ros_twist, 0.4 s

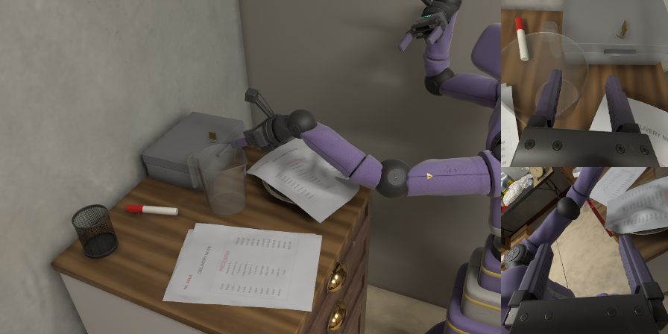R 320 -73 1214, 19 95 -26, 88 -28 -39, 68. L 639 249 1070, 90 -6 -43, -9 -99 -5, 45. Camera 95 1091 1682, 44 -69 -57, -88 -47 -10

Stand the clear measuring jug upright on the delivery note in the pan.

right_twist: {linear: {x: 0.000, y: 0.000, z: 0.000}, angular: {x: 0.00, y: 0.00, z: 0.00}}
right_gripper: {position: 0.068}
left_twist: {linear: {x: 0.026, y: -0.002, z: -0.034}, angular: {x: 0.00, y: 0.00, z: 0.00}}
left_gripper: {position: 0.045}
